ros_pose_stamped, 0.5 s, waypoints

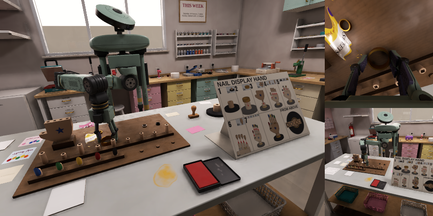R 638 -171 36, -4 0 -100, 40 91 -2, 57. Base. Camera 1282 -126 378, -89 31 -34, 34 94 -6
pose: {position: {x: 0.6384, y: -0.1714, z: 0.0362}, orientation: {x: -0.207, y: -0.978, z: 0.004, w: 0.021}}
gripper: {position: 0.0570}
base: {forward: 0.0000, left: 0.0000, turn_left: 0.000}

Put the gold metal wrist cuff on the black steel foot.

pose: {position: {x: 0.6372, y: -0.1603, z: 0.0562}, orientation: {x: -0.207, y: -0.978, z: 0.004, w: 0.021}}
gripper: {position: 0.0479}
base: {forward: 0.0000, left: -0.0001, turn_left: 0.000}
